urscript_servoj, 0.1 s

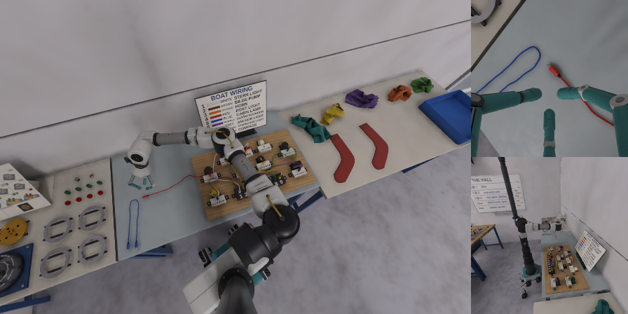R joints 83 12 -91 67 -84 67 -36, 585 158 135, 1 36 -93, -3 -93 -36, 23, tips 0 -18 199, 16 9 199, -16 9 199. Torso joints 446. Base. Camera 35 -42 1100, 38 -27 -89, -59 -81 0
servoj([1.4412, 0.2155, -1.5867, 1.1674, -1.4625, 1.1780, -0.6354])
rq_move(221)
set_thumb([0.000, -0.018, 0.199])
set_index([0.016, 0.009, 0.199])
set_middle([-0.016, 0.009, 0.199])
set_torso([0.446])
set_base([0.000, 0.000, 0.0000])

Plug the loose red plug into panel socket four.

servoj([1.3635, 0.2558, -1.6128, 1.2404, -1.5611, 1.0016, -0.4211])
set_middle([-0.015, 0.009, 0.199])
